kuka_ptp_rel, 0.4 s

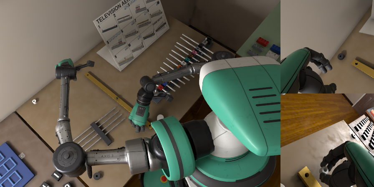R joints 85 -7 -90 85 107 -66 -57, 261 227 832, -3 2 -100, -79 62 4, 9, tips 15 34 124, 24 58 126, 6 57 125, -10 41 63, -21 40 58. L joints 95 83 -84 95 75 -51 23, 577 461 922, 8 0 -100, -99 -9 -8, 30, tips 15 -24 125, 23 -69 125, 6 -70 125, -10 -40 66, -21 -39 59. Torso joints 194. Base. Camera -100 360 1835, 46 -16 -87, -33 -95 0

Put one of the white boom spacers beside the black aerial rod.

R: PTP_REL {A1 5.27, A2 16.16, A3 3.45, A4 12.61, A5 2.15, A6 1.06, A7 8.22}
R: GRIP(0.0)
R: SET_thumb({thumb_x 0.9, thumb_y 4.2, thumb_z -1.7})
R: SET_index({index_x -0.5, index_y -2.4, index_z -1.0})
R: SET_middle({middle_x 0.0, middle_y -1.3, middle_z -0.7})
R: SET_ring({ring_x 0.1, ring_y -0.1, ring_z -3.9})
R: SET_little({little_x 0.2, little_y 1.6, little_z -2.7})
L: PTP_REL {A1 -1.26, A2 -2.54, A3 -1.61, A4 -3.17, A5 -17.80, A6 -10.13, A7 31.67}
L: GRIP(30.1)
